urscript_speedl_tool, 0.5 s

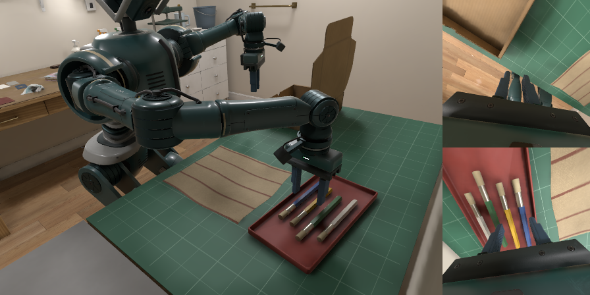R 173 427 522, 0 100 1, -68 0 73, 53. L 99 317 980, 1 100 -1, -34 0 -94, 26. Base. Camera 468, -3 49 87, 100 6 0

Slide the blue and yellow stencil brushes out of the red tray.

speedl(in_tool([-0.001, 0.001, 0.045, 0.00, 0.00, 0.00]), a=5) # right
rq_move(131) # right
speedl(in_tool([0.000, 0.000, 0.000, 0.00, 0.00, 0.00]), a=5) # left
rq_move(196) # left
set_base([0.000, 0.000, 0.000])
